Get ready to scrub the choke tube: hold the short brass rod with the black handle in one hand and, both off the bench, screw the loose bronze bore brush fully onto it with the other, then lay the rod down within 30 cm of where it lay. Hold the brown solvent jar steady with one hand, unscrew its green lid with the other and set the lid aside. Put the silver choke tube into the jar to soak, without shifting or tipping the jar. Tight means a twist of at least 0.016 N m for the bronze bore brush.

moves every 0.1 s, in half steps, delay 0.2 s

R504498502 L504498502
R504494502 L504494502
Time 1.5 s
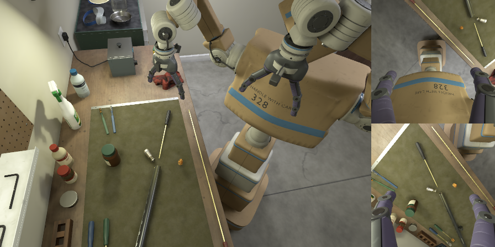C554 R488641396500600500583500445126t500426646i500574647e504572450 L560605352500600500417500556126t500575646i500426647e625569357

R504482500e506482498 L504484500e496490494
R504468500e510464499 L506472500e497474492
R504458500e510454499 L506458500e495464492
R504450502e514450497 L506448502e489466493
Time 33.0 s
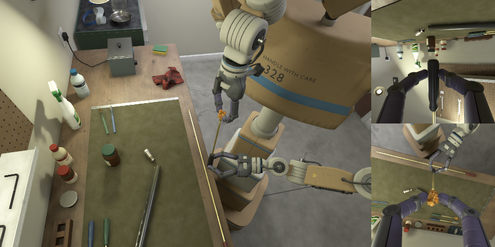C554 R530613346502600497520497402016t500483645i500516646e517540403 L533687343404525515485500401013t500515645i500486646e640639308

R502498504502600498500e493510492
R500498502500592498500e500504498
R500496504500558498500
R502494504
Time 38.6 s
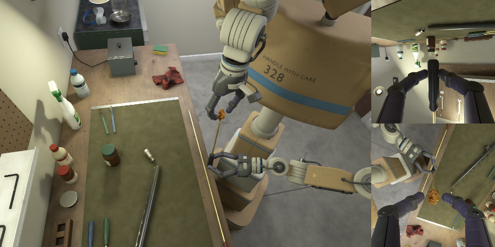C554 R530612346502600498415500448030t500477646i500523647e525534409 L533687343404525515485500401013t500515645i500486646e640639308

Rt500504500i500496500
Rt500504500i500496500
Rt500504500i500495500
Rt500502499i500496498
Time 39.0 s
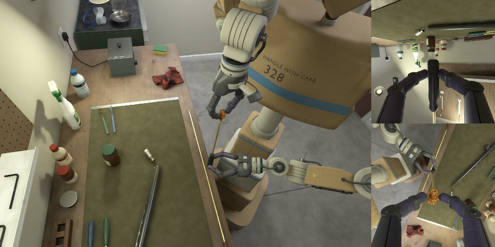C554 R530612346502600498414500448019t500482646i500517647e525534409 L533687343404525515485500401013t500515645i500486646e640639308

Rt500505498i500491497
Rt500508496i500487494
Rt500508497i500488495
R502496504500508500500t500509497i500487495
R502496502500544500500
R502498502500582498500
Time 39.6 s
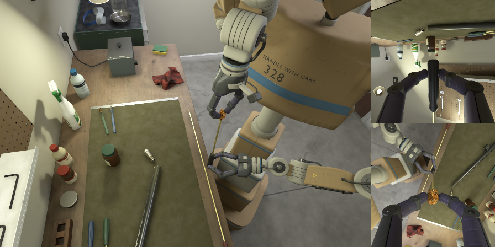C554 R530612346502600498414500449016t500483645i500515646e525534409 L533687343404525515485500401013t500515645i500486646e640639308

R502498502502600498500
R500498504502604498500
R502498504502604498500
R502496504502604498500
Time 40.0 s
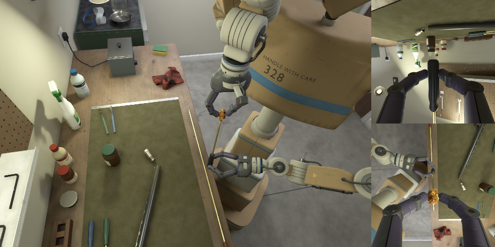C554 R530612346502600497400502508015t500484646i500515646e521536407 L533687343404525515485500401013t500515645i500486646e640639308

R502496502502602498500
R502498502502604498500
R502498504502606498500e493512488
R502498504502602498500e500504494
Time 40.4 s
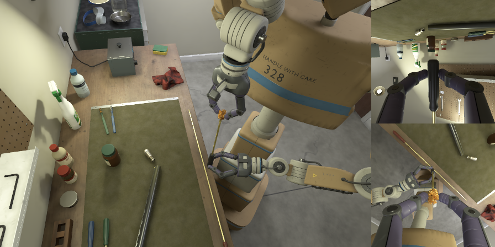C554 R530612346502600497436503576015t500484646i500516646e518539404 L533687343404525515485500401013t500515645i500486646e640639308

R502498504502604498500e502502494
R502496504502604498500e504502496
R502496502502604496500e502504496
R502498502502606496500e502502496
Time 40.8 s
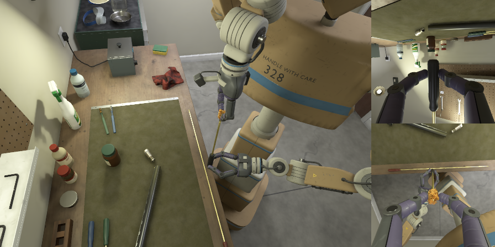C554 R530612346501600497508503600015t500484646i500516646e517539404 L533687343404525515485500401013t500515645i500486646e640639308

R502498504502606498500e506498496
R502498504502604498500e504500496
R502498504502602498500e502502494
R502496502502606498500e502504494
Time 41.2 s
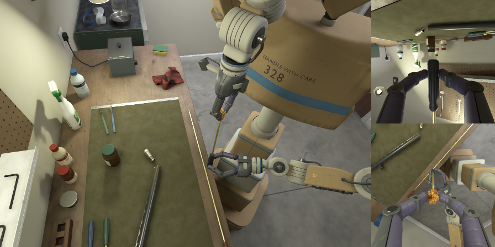C554 R530612346502600497577501564015t500484646i500516646e518539404 L533687343404525515485500401013t500515645i500486646e640639308

R502496502502606496500e504502496
R502498504502604496500e504500498
R502498504502604498500e502500496
R502498504502606498500e500504494
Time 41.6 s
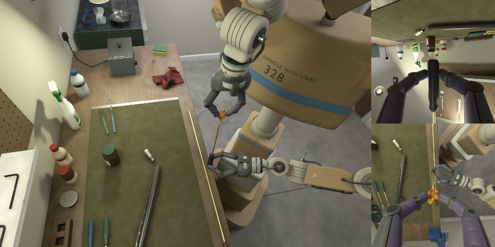C554 R530612346502600497600498491015t500484646i500516646e518539404 L533687343404525515485500401013t500515645i500486646e640639308

R502498502502606496500e502502496
R502496502502606496500
R502496504502606498500e502502496
R502498504502604498500e506498500
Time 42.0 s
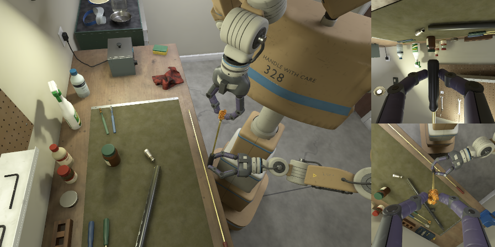C554 R530612346502600497563497422015t500484646i500516646e517540403 L533687343404525515485500401013t500515645i500486646e640639308

R502498504502606498500
R502498502502596498500e497506492
R500498502500560498500
hold
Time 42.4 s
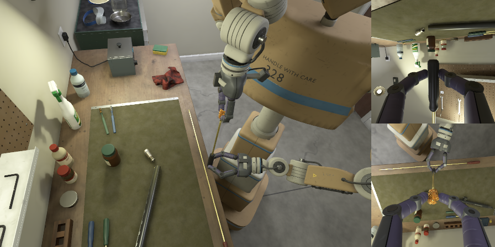C554 R530613346502600497490498401015t500484646i500516646e517540403 L533687343404525515485500401013t500515645i500486646e640639308

hold
R502496504500500500500
Rt500506498i500491497
Rt500502499i500497499
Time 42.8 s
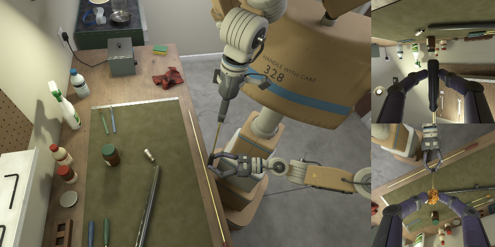C554 R530612346502600497472498404016t500483646i500516646e517540403 L533687343404525515485500401013t500515645i500486646e640639308

Rt500499500i500501500
Rt500497500i500503500
Rt500495500i500505500
Rt500494500i500506500
Rt500496500i500504500
hold
R502498502500492500500
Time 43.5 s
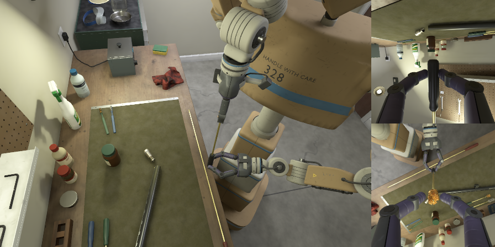C554 R530612346502600497472498404028t500477646i500522647e517540403 L533687343404525515485500401013t500515645i500486646e640639308

R502500502500456502500
R502500504498418502500
R502498504498400502500e517486511
R502496504498398502500
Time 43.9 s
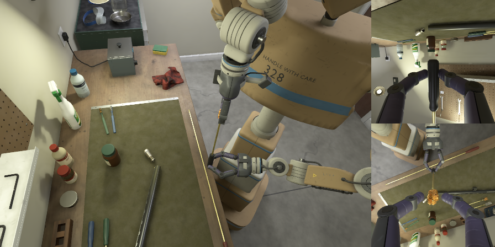C554 R530613346501600497495498400030t500476646i500523647e518539404 L533687343404525515485500401013t500515645i500486646e640639308

R502498504498394504500
R500498502498396504500
R500498502498396502500
R502498502498398502500e502500500
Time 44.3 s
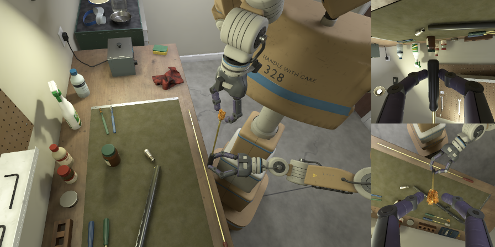C554 R530613346501600497567497426030t500476646i500523647e522536406 L533687343404525515485500401013t500515645i500486646e640639308

R502498504498394502500
R502498504498394502500e500502496
R502498504496398502500e496504494
R502498502496396502500e498504494
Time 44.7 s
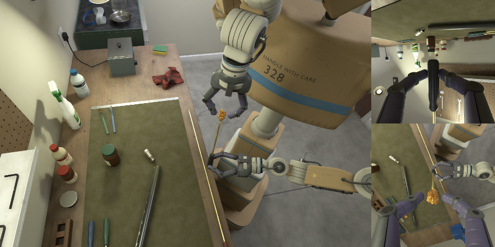C554 R530613346502600498600498496030t500476646i500523647e522535407 L533687343404525515485500401013t500515645i500486646e640639308

R500498502498396504500e502502494
R502498504498396504500
R502498504498396504500e504502496
R502498502498394502500
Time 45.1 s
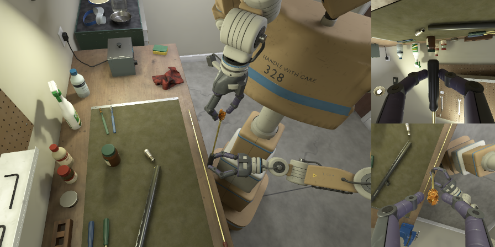C554 R530613346502600497574500567030t500476646i500523647e522535407 L533687343404525515485500401013t500515645i500486646e640639308

R502500502498396502500e498506494
R502498502498396504500
R502498502498396502500e500502496
R502498504498396502500e494504494
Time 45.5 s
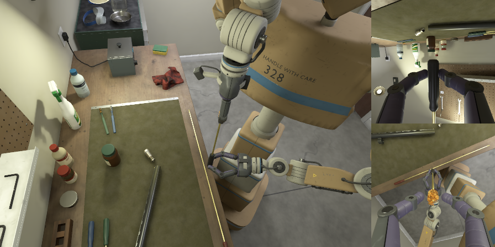C554 R530613346502600497504502600030t500476646i500523647e523535407 L533687343404525515485500401013t500515645i500486646e640639308

R500498504496396502500e494506494
R502498502496396502500
R502498504498396504500e504500496
R502498504498398504500e499504492
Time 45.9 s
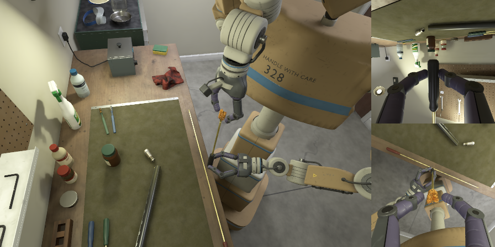C554 R530613346502600497432504573030t500476646i500523647e522535407 L533687343404525515485500401013t500515645i500486646e640639308

R502498502498396502500
R500498502498396502500e502502496
R502498504498394504500
R502500504498404502500
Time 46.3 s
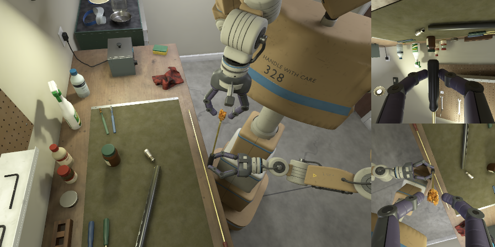C554 R530613346502600497400502503030t500476646i500523647e522535407 L533687343404525515485500401013t500515645i500486646e640639308

R502498504498438502500
hold
R502498502500498500500 Li500540474
hold
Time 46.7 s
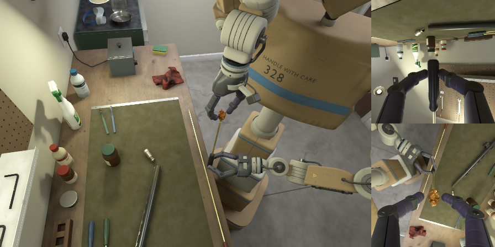C554 R530613346501600497414500449030t500476646i500523647e524534408 L533687343404525515485500401013t500515645i500486646e640639308

Rt500505500i500495500
hold
Rt500505500i500495500
Rt500505500i500495500
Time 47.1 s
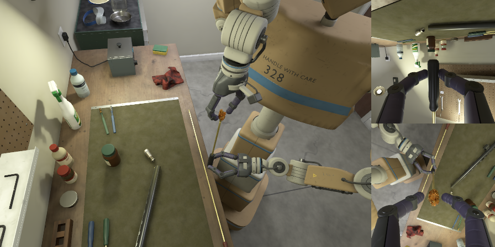C554 R530613346501600497414500449025t500479646i500521647e524534408 L533687343404525515485500401013t500516645i500486646e640639308

Rt500505500i500495500
Rt500501500i500499500
Rt500503498i500494497
Rt500506497i500489495
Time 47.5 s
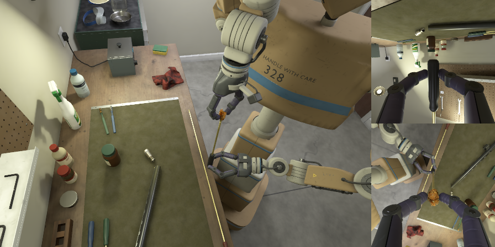C554 R530613346501600497414500449018t500483646i500517647e524534408 L533687343404525515485500401013t500516645i500486646e640639308

R500498502500506500500t500508497i500487495
R500496502500544498500
R502496504502584498500t500508497
R502498504502602498500
R502498502502602498500
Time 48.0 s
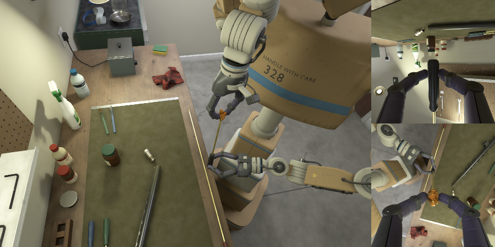C554 R530613346502600497405501470016t500483646i500516646e522535407 L533687343404525515485500401013t500516645i500486646e640639308

R502498502502604498500
R502498504502606498500
R502496504502604498500
R502496504502604498500
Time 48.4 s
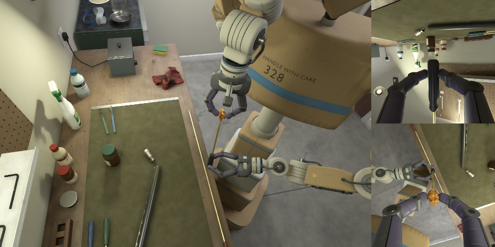C554 R530613346502600497411503546016t500483646i500516646e519538405 L533687343404525515485500401013t500516645i500486646e640639308

R502498502502604498500e495508490
R502498502502604498500e502502496
R502498504502604498500e504500498
R502498504502606498500e504500498
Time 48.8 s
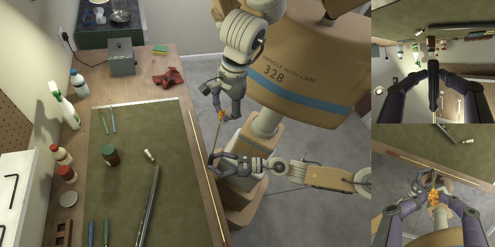C554 R530613346502600497470503595016t500483645i500516646e517540403 L533687343404525515485500401013t500516645i500486646e640639308

R502496502502604498500e504500498
R502496502502602498500
R502498504502604498500e502502496
R502498504502604496500e502500500
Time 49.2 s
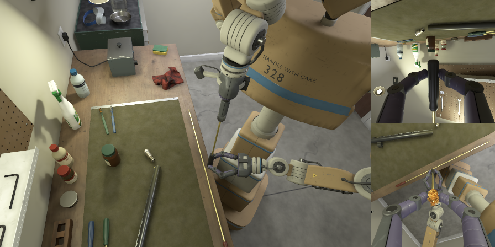C554 R530613346501600497547502588016t500483646i500516646e517540403 L533687343404525515485500401013t500515645i500486646e640639308

R502496504502606496500e502500498
R502496502502604498500e502502496
R500498502502604498500e504502496
R502498504502602498500e504502498
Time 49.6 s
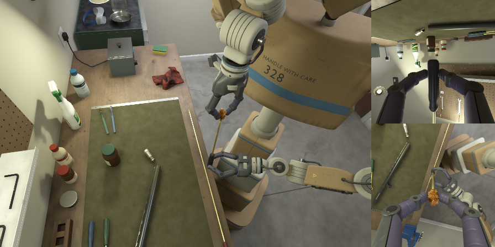C554 R530613346502600497596499528016t500483646i500516646e517540404 L533687343404525515485500401013t500515645i500486646e640639308

R502496504502602498500e502500498
R502496504502604498500e500502496
R502498502502604496500e502502496
R502498502502604496500
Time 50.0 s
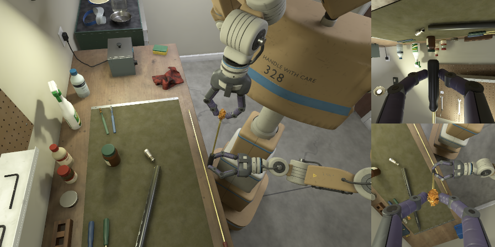C554 R530613346501600497588497452016t500483646i500516646e517540404 L533687343404525515485500401013t500515645i500486646e640639308

R502496504502606498500e502502496
R500498504502604498500e504498500
R502498504502606498500e502502496
R502496502502596498500
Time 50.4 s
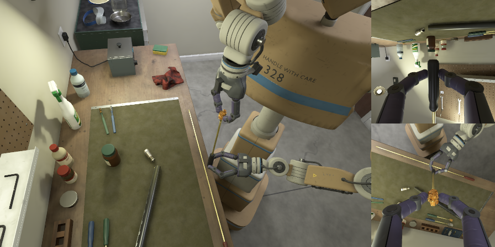C554 R530613346502600497527497404016t500483646i500516646e517540404 L533687343404525515485500401013t500515645i500486646e640639308

R500496502500558498500
R502498504500520500500
R502498504
hold
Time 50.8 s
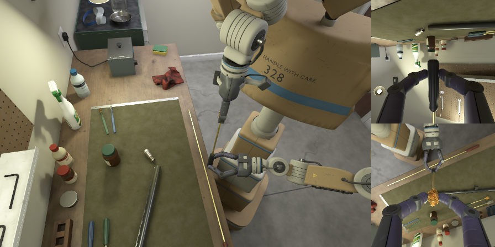C554 R530613346502600497472498404016t500483646i500516646e516541403 L533687343404525515485500401013t500515645i500486646e640639308

Rt500506498i500491497
Rt500502499i500497499
Rt500499500i500501500
Rt500497500i500503500
Rt500495500i500505500
hold
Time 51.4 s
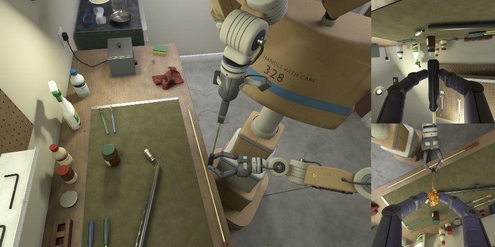C554 R530613346501600497472498404019t500481646i500517646e516541402 L533687343404525515485500401013t500515645i500486646e640639308

Ri500504500
hold
R502498504500492500500t500499500
R502498504498456500500
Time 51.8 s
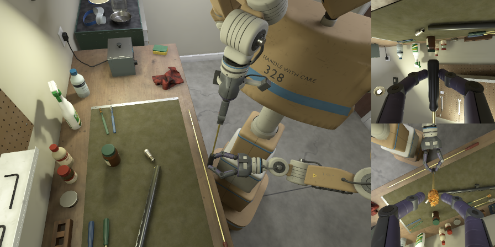C554 R530613346501600497472498404028t500477646i500522646e516541402 L533687343404525515485500401013t500516645i500486646e640639308

R502498502498418502500e512488507
R500498504498402504500
R502498504498396502500
R502498504498396502500
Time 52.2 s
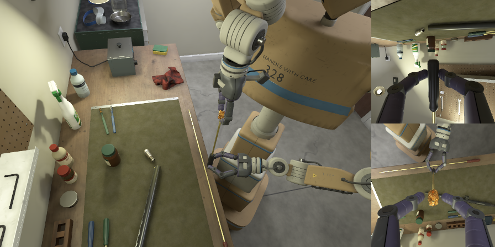C554 R530613346501600497523497403029t500477646i500523646e518539404 L533687343404525515485500401013t500516645i500486646e640639308

R500498502498396504500e521488509
R502498502498394504500
R502496502498396502500
R502496504498396502500e502500498
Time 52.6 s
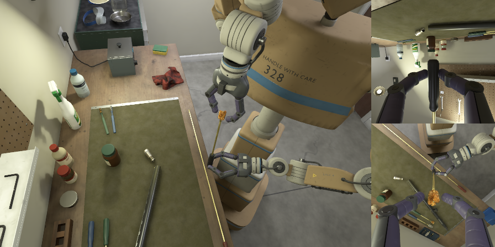C554 R530613346501600497585498448029t500477646i500523646e521536407 L533687343404525515485500401013t500516645i500486646e640639308

R502498504498396502500
R502498502498396502500e500502494
R502498502498394504500e498504494
R502498502496394504500
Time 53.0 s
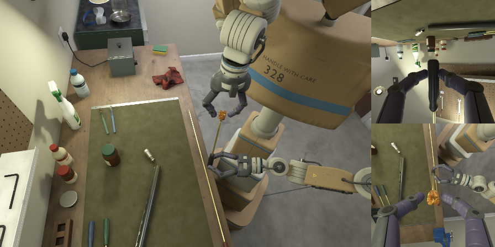C554 R530613346502600498597499523029t500477646i500523646e522536407 L533687343404525515485500401013t500516645i500486646e640639308

R502498504498398502500e500502498
R502498504498396502500e498504494
R500498502498396502500e500504494
R500498502498396504500e502502496
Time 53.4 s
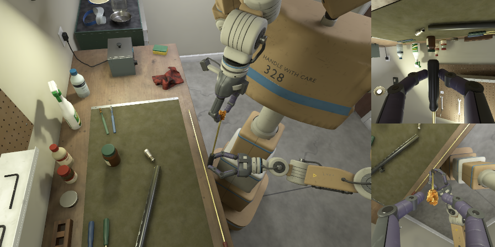C554 R530613346502600497551501586029t500477646i500523646e522536407 L533687343404525515485500401013t500516645i500486646e640639308

R502498504498396504500e500504494
R502496504498398502500
R502496502498398502500e504500498
R502498502496394504500e500504494
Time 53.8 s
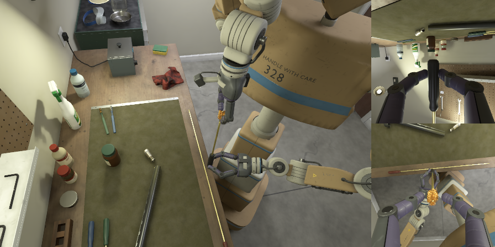C554 R530613346502600498475503597029t500477646i500523646e522536407 L533687343404525515485500401013t500516645i500486646e640639308

R502500502498394502500
R502498504498396502500e502500496
R502496504498396502500e498502494
R502498504498394504500e498504494
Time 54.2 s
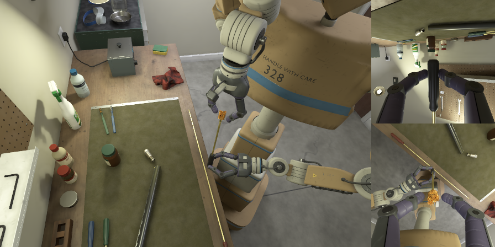C554 R530613346502600497414503551029t500477646i500523646e522535407 L533687343404525515485500401013t500516645i500486646e640639308

R502498502498396504500
R502498502498394502500
R502498504498404502500
R500496504498438502500
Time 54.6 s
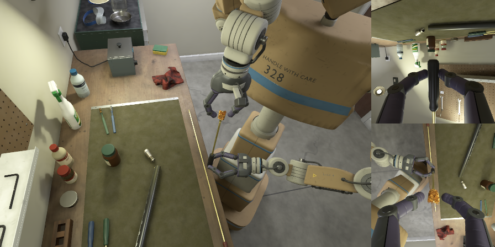C554 R530613346501600498403501475029t500477646i500523646e523535408 L533687343404525515485500401013t500516645i500486646e640639308

hold
R500498502
hold
R502498502500500500500
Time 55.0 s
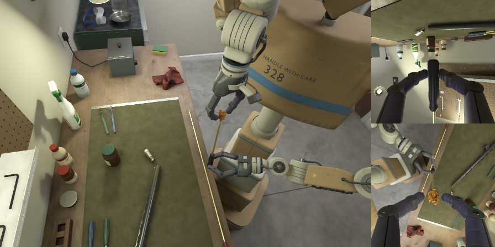C554 R530613346501600497414500449029t500477646i500523646e525534408 L533687343404525515485500401013t500516645i500486646e640639308

R504498500
R506500498502500500500
hold
hold
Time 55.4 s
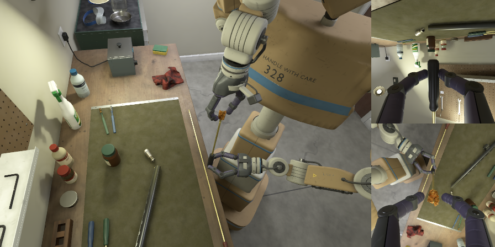C554 R531614345501600498414500449029t500477646i500523646e525534407 L533687343404525515485500401013t500516645i500486646e640639308

R502498502
hold
Rt500504500i500496500
hold
Rt500504500i500496500
Rt500504500i500495500
